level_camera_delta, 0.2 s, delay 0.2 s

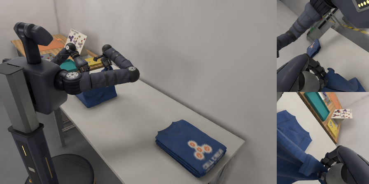R -211 634 1364, 29 94 16, -60 4 80, 3, tips 16 41 123, 21 60 125, 4 58 125, -13 55 122, -28 55 109. L -372 634 1231, 24 97 -9, -61 22 76, 0, tips 16 -43 122, 19 -60 126, 4 -58 125, -12 -53 122, -27 -55 109. Base. Camera 876, 2 52 85, 100 -5 0

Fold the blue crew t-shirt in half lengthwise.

R474508534497499498497t503528486i499482493m501490496r500498499l500500500 L473507532497500498499t503474486i501520492m501509496r500500500l500500500 B500500500
